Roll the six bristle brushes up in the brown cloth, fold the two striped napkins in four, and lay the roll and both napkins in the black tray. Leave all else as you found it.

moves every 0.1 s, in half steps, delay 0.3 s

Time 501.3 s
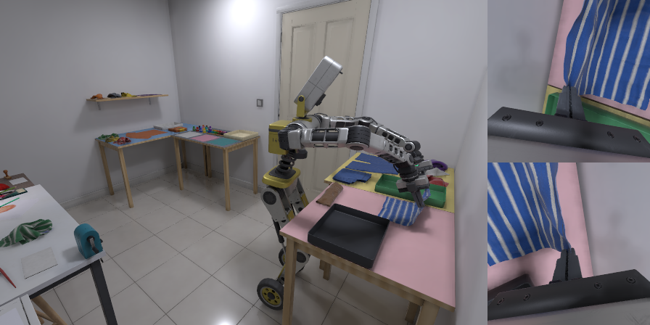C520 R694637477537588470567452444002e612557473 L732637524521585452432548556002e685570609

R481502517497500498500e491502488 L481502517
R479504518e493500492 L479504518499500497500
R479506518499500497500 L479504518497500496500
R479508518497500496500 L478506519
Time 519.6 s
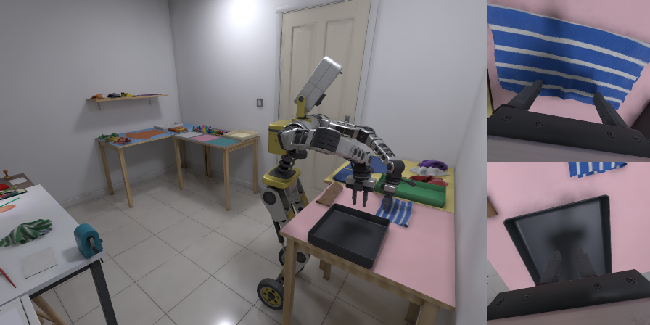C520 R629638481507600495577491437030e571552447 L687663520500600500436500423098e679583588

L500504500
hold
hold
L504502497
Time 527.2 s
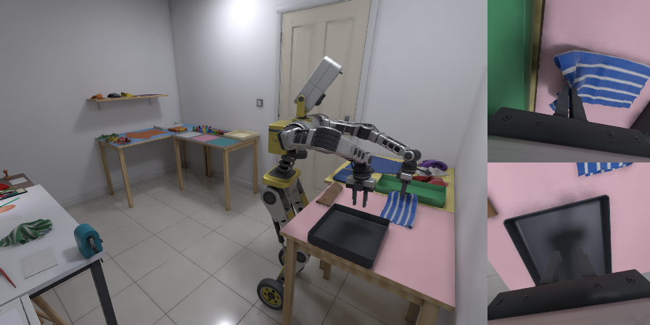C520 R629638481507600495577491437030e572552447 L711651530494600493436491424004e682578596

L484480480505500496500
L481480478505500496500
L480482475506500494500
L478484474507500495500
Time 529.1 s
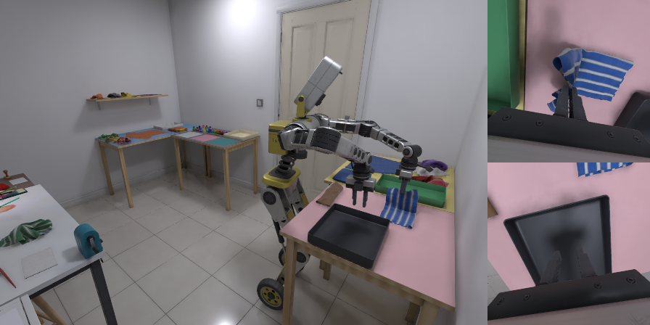C520 R629638482507600495577491437030e572552447 L702642519500600501436501423004e679573585

L484500480520500484500
L484500480520500484500
L483500481520500486500
L483500481518500485500
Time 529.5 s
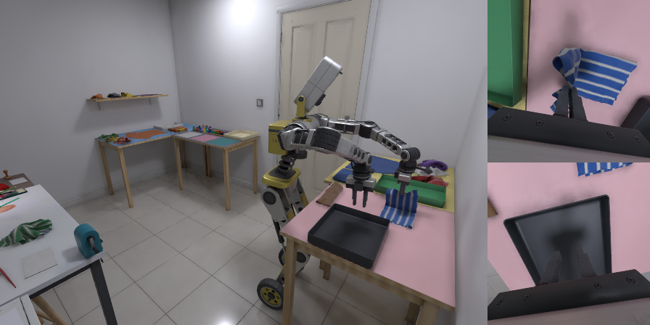C520 R629638482507600495577491437030e572552447 L698642515513598516437520425004e673572573

L484502480518500485500
L484504480518500485500
L486506485513502489500
L491504488509502492500
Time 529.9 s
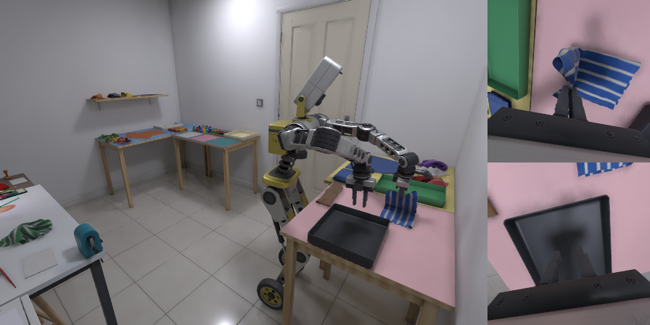C520 R629638482507600495577491437030e572552447 L695642510524593529441538429004e663575560

L493500480505502491500e454522472
L493500480505502491500e450534474
L493508501507498495500e463536484
L497510510505498498500
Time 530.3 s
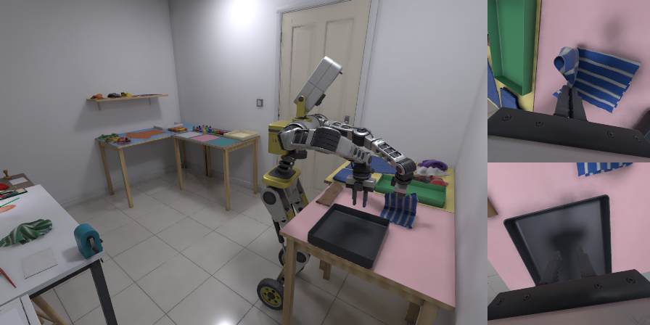C520 R629638482507600495577491437030e572552447 L692642507532587538444549433004e653579552

hold
hold
hold
hold
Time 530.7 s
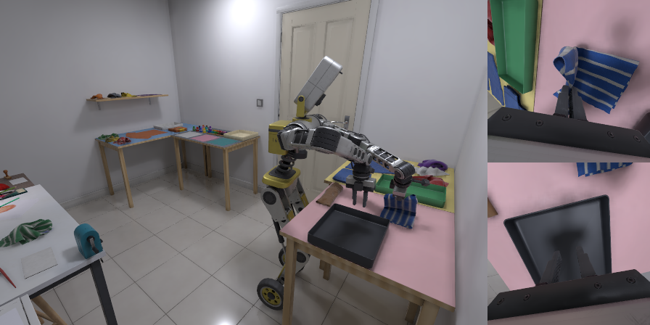C520 R629637482507600495577491437030e572552447 L691644506534585541446553435004e648584550

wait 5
R502500501 L501500503 B500500499
R503500502 L503500504500498500500 B500500496
R505500503 L503500506 B500500493
R505500503500498500500 L502500508500498500500 B500500490
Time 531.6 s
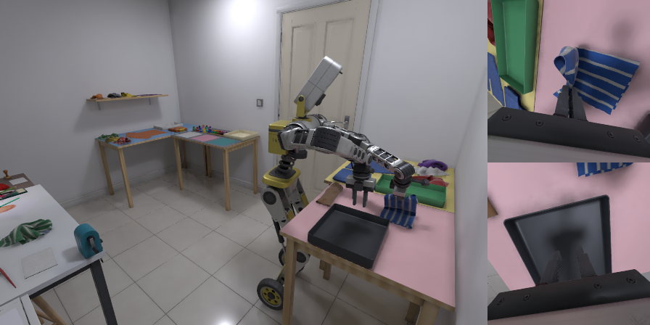C520 R629638481507600495577491437030e572552447 L691643506534585541446553435004e649584551

R508500507500496500500 L507500513 B500500486
R511500509500496500500 L507500516502496501500 B500500483
R516500509500496500500 L510500519500494500500 B500500481
R519500511500494500500 L514500524500494500500 B500500480
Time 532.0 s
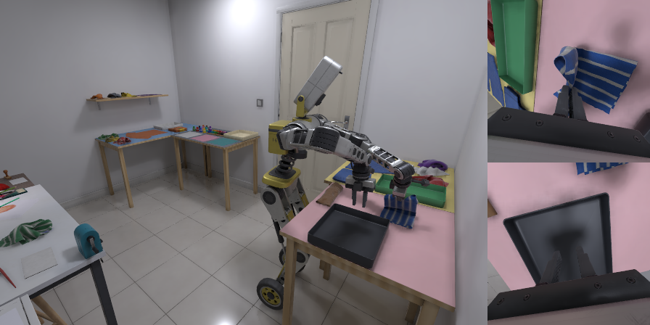C520 R628638481507600495576491435030e569552448 L690643505534585540445553435004e652584551

R522500515500492500500 L518500529500494500500 B500500479
R524500514500492500500 L517500530500492500500 B500500479
R524500514500492500500 L516500532500492500500 B500500479
R525500516500492500500 L518502533502492501500 B500500480
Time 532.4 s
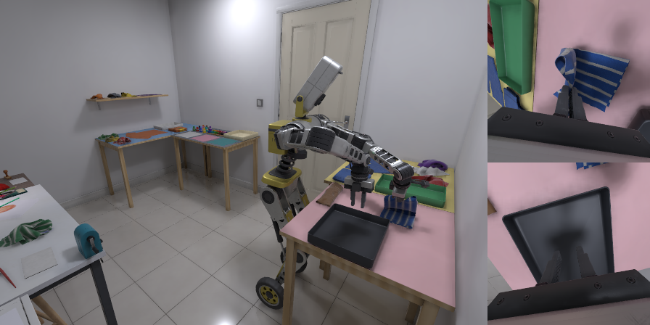C520 R626638480506600495575492434030e566552449 L689643502535585540444553437004e657585550

R523500515500492500500 L519502531502492501500 B500500481
R522500515500494500500e526494510 L517500530500492500500 B500500483
R523498513500494500500 L516500529500494500500 B500500486
R521498512500494500500 L515500527500494500500 B500500489
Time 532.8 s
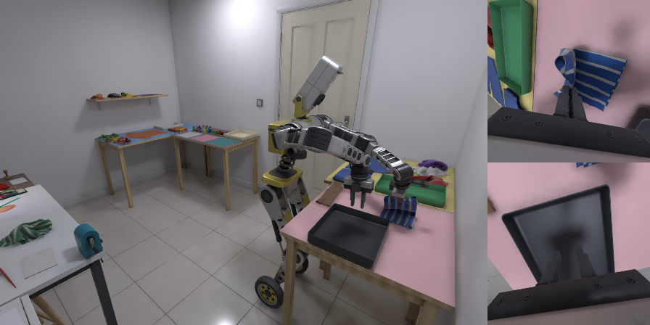C520 R626638480506600495575492434030e565552451 L688644502535585540443553437004e663586551

R516500512500494500500 L512500523500494500500 B500500492
R513500510 L511500518500494500500
R512500507500496500500 L508500514
R509500505 L508500511500498500500
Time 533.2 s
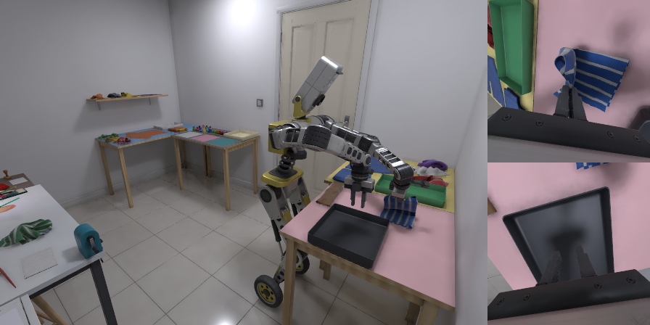C520 R627637480506600495575492434030e566552453 L689644503535585540444553436004e668587553

R505500503 L503500506
L501500503
hold
hold
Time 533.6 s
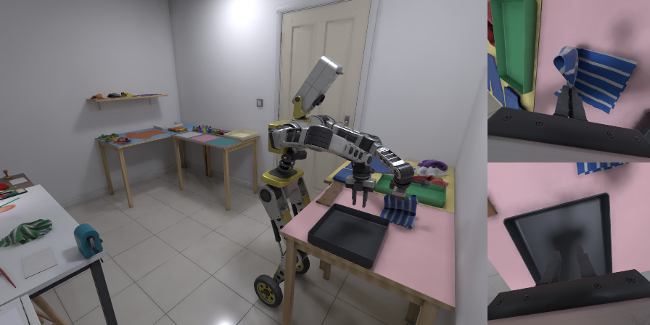C520 R629637481506600495576492436030e568552454 L691644506534585541445553435004e670587555

R500500500
hold
hold
R500498500e497502501 L500498500e502502501
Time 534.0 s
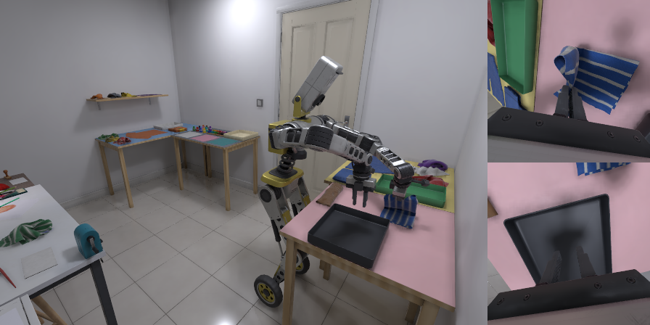C520 R629637481506600495576492436030e568552454 L691644506534585541445553435004e670587555

Re496506500 Le503506502
Re495510502 Le505510503
Re493512501 Le506514501
Re492514502 Le506516501
Re490516501 Le506518501
Re490520501 Le506520501
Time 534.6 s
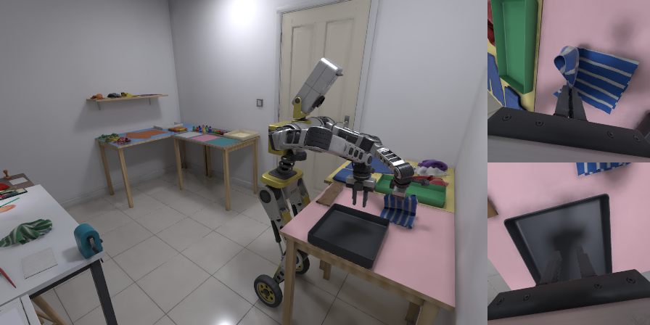C520 R629637481506600495576492436030e567554454 L691644506534585541445553435004e671590555

Re490522501 Le504520500
Re491520504 Le504516500
Re491522504 Le507508499
Re491524504 Le507504499
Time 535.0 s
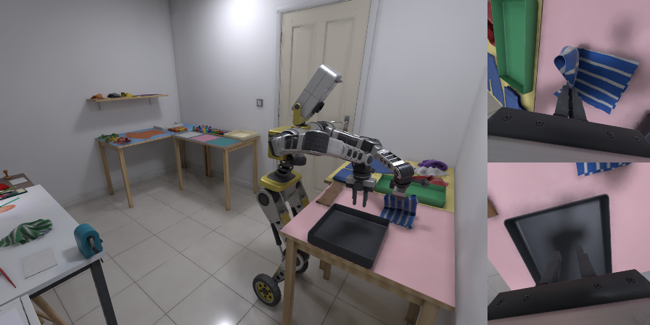C520 R629637481506600495576492436030e564558454 L691644506534585541445553435004e672594555

Re491524504 Le504504500
Re491522504 Le503502499
Re494520503 Le503502499
Re496516503 Le500502500
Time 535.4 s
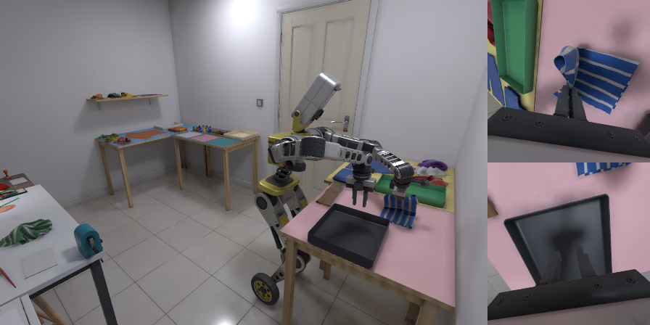C520 R629637481506600495576492436030e562563455 L691644506534585541445553435004e673596555

R500502500e496512503 L500502500e500502500
Re497512501
R500502500
hold
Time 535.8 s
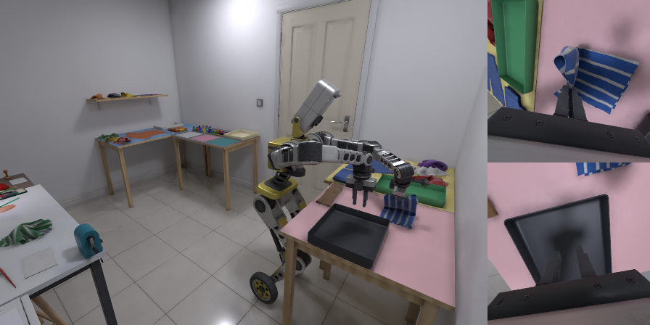C520 R629637481506600495576492436030e561567456 L691643506534585541445553435004e674596555

hold
hold
hold
R484498491 L495508493501500498500
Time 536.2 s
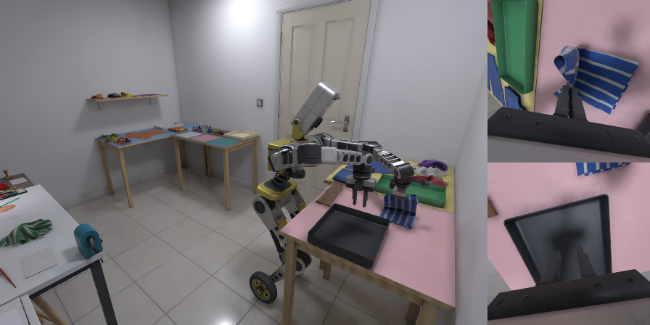C520 R629637481506600495576492436030e561568456 L691644506534585541445553435004e674596555

R471494482e481502496 L488514484504500497500e481498478
R467494477e460500494 L486514480505500496500e474496474
R467494477 L488514484505500496500e475500475
R468492480 L490516485505498496500e473502478
R470492481 L488518484505500496500e473506475
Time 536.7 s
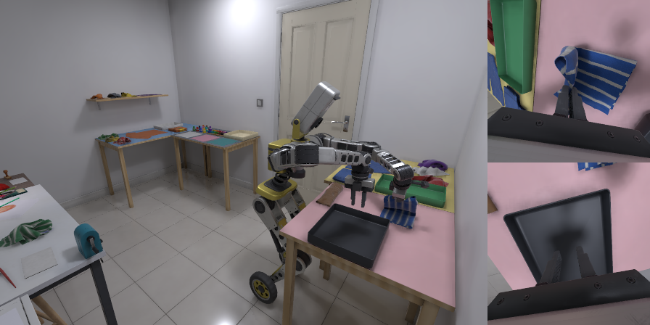C520 R625636479506600495576492436030e555568454 L689645503535584542446555436004e670596552

R468494480 L488518484e477508480
R468494480 L488520484500500500500e479504484
R470494481 L487520486
R471492482 L489522487
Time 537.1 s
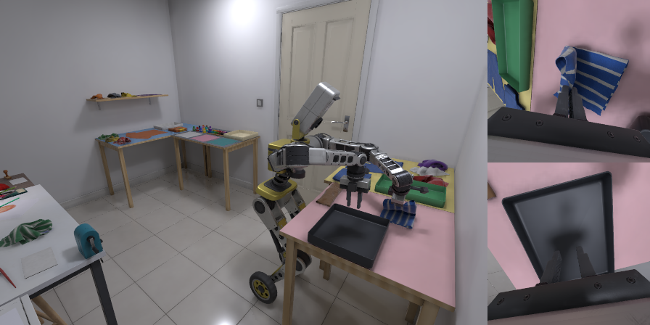C520 R618635474507600495576492436030e546569453 L686649500538581545448559438004e664597546

R471492482 L491522488
R471492482 L491522488
R471494482 L490524490
R472496484 L493524492
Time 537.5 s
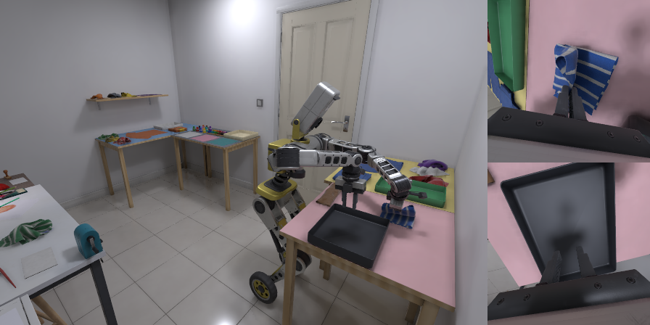C520 R611633470506600495576492436030e538571452 L684654497537581545448559438004e660600543

R474496485 L493524492
R476494486 L495524493
R485496494 L497514496
R496500500
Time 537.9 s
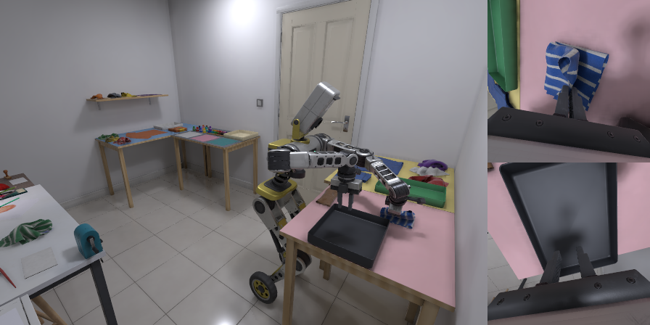C520 R605632466507600495576492436030e530573452 L682659495537581545448559438004e656603541

hold
hold
L500498500500500500505
L503498504500500500511
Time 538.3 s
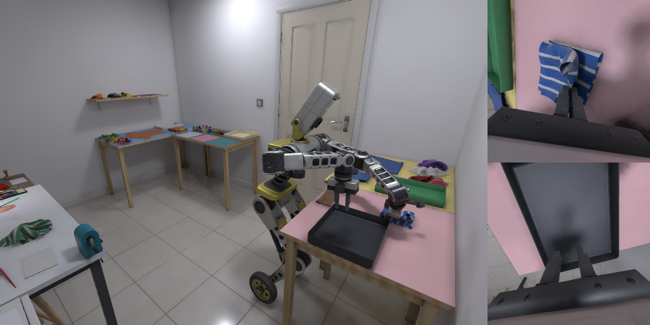C520 R602631465506600495576492436030e528574453 L682661494537581545448559438004e655604540

L504496505
L504496505500500500507
L504496505
L504496505
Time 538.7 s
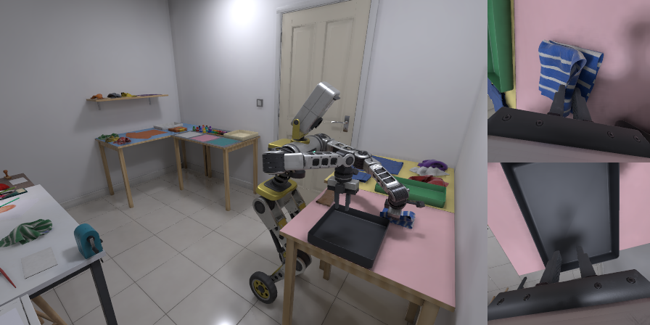C520 R602631465506600495576492436030e528574453 L682661495537581545448559438015e656604541

hold
hold
hold
L497500496
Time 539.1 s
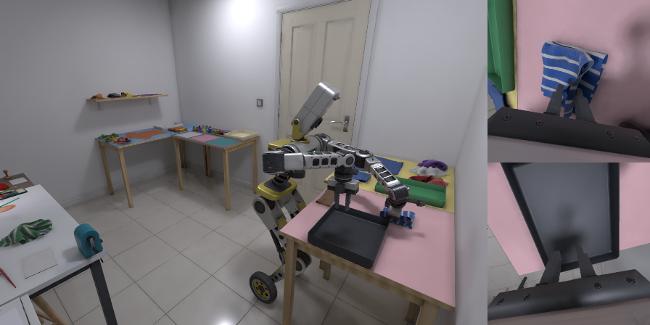C520 R602631465506600495576492436030e528574453 L683660495537581545448559438022e657603542

L493498492500500500503
L491498488
L491496488
L492496491
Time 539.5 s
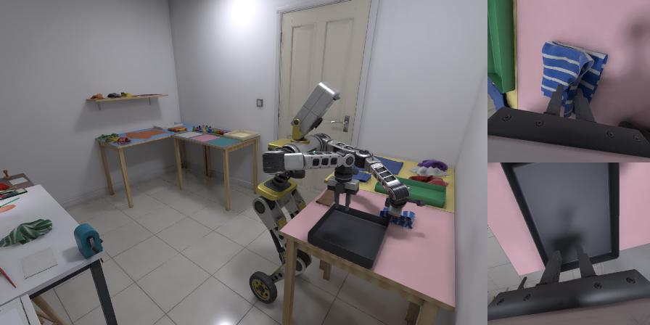C520 R602631465506600495576492436030e528574453 L682660495537581545448559438023e656603541

L489496491
L488496489496500503500
L486494485492500507500
L485492487488500509503
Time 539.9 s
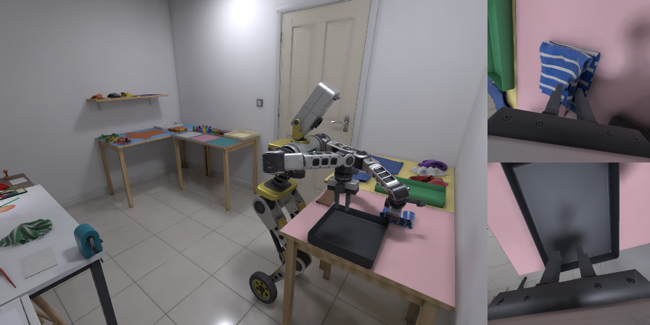C520 R602631465506600495576492436030e528574453 L680659492537581545448559438025e652604538

L485490487488500509500
L486488488491500508500
L488488493491500508500
L489484499487500511500
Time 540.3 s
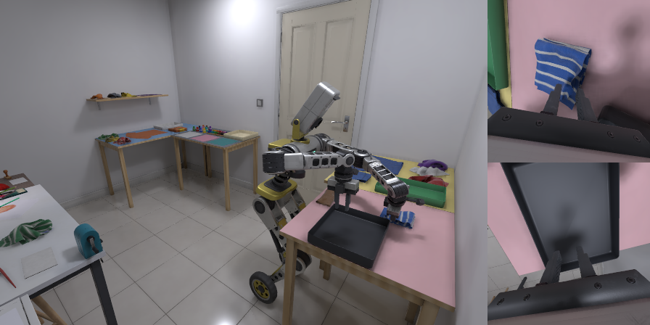C520 R602631465506600495576492436030e528574453 L677657489532586539445550434028e654602540

L491476504483498514504e552476534
L485470510482498515500
L481466517482500515500
L478460522482500515500
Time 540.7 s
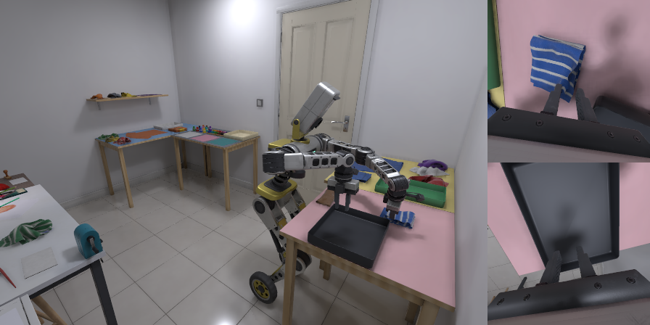C520 R602632465506600495576492436030e528574453 L674653489525592530441539429032e662598544

L480458523485500514500
L488474514491500508500
L495492504498500503503
hold
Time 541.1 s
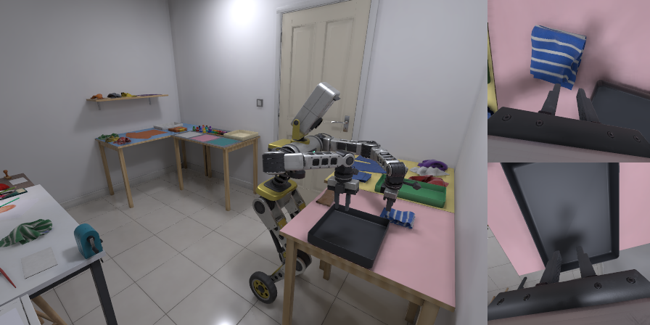C520 R602631465506600495576492436030e528574453 L670645493514597517438522425032e673594555

hold
hold
hold
L498484524496502503500
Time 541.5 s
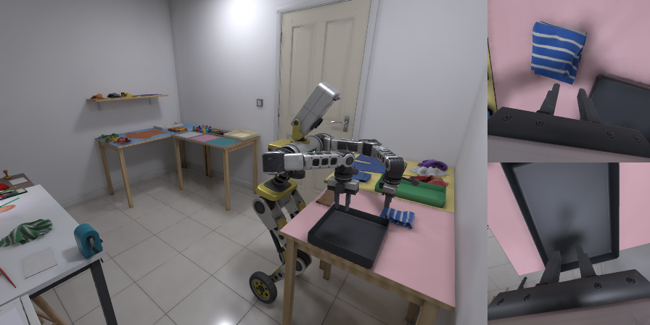C520 R602631465506600495576492436030e528574453 L669644494513598516438521425035e674594556

L497466546492502507503e541478558
L498458556488502509500e546478569
L495460554490502510500e538482567
L495462554490502510500e533488564
L496460555491502508500e529486567
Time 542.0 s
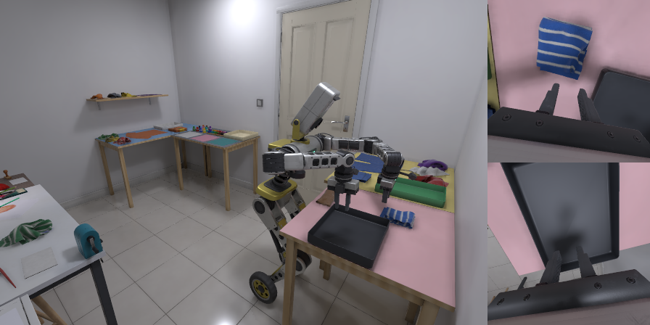C520 R602631465506600495576492436030e528574453 L669638502509599510436514425038e681591566

L496460555491504508500e524484567
L495464550492504509500e518488558
L497478530496502507503
L500494509499500502500
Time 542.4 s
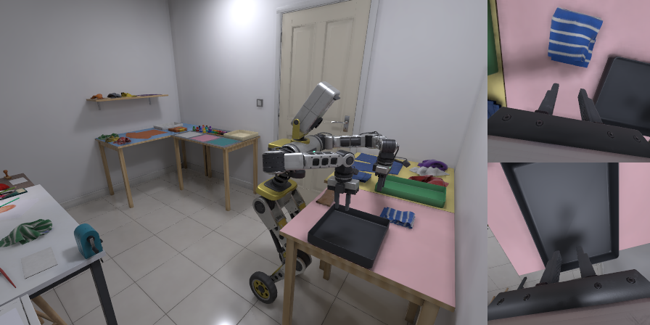C520 R602631465506600495576492436030e528574453 L668629514503600502433503425038e687588580

L500500500
hold
hold
hold
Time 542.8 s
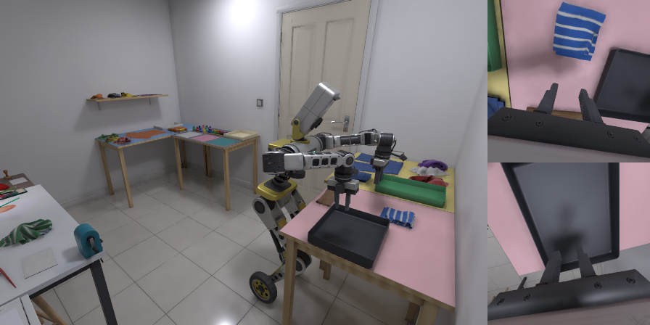C520 R602631465506600495576492436030e528574453 L667626518500600500433500426041e689587585

B497500500
B490500500
B479500500
B468500500
B458500500
B449500500
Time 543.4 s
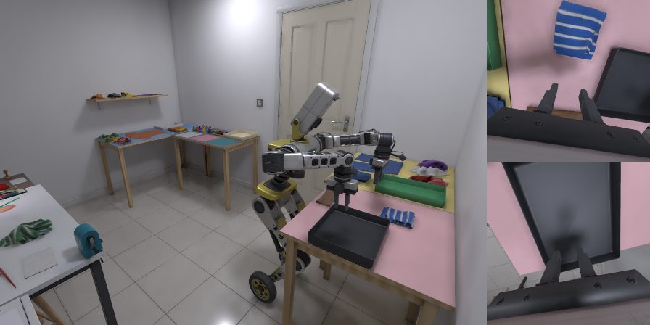C520 R600632467506600495576492436030e525574456 L665627520500600500433500426041e685587588

B443500500
B439500500
B436500500
B435500500
